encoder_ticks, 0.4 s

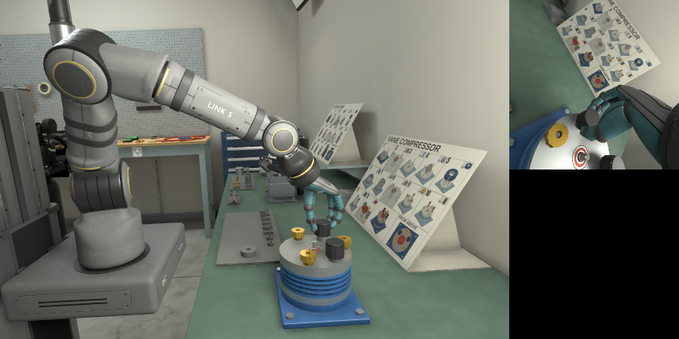R joints 74 33 73 112 -27 26 -14, 507 -34 132, -1 -1 -100, 93 37 -1, 27, tips 11 19 104, 20 59 105, 5 59 105. Torso joints 486. Base. Camera 362 -605 368, 2 98 -20, 100 -3 -4
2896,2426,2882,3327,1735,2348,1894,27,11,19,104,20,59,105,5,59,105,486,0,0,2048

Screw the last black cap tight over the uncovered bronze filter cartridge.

2416,2176,2433,3384,1496,2345,2743,12,16,33,101,19,54,104,5,53,103,486,0,0,2048
